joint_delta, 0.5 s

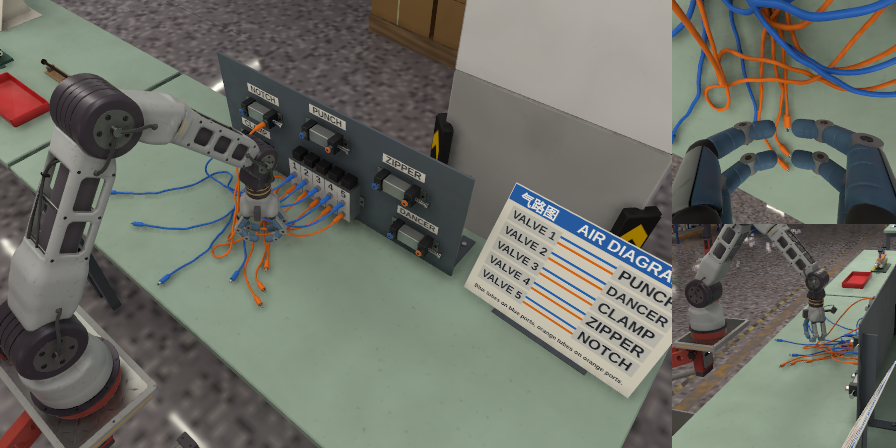R joints 3 31 108 0 45 47, 794 -26 97, -8 0 -100, 64 -77 -5, 15, tips 18 -15 130, 18 15 130, -18 15 130, -18 -15 131. Torso joints 402. Base. Camera 278 -740 1089, 50 45 -74, 65 -76 -2

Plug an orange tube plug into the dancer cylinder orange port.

R528595507590414381500t500499501i500500500m500501500r500500500 B500500500
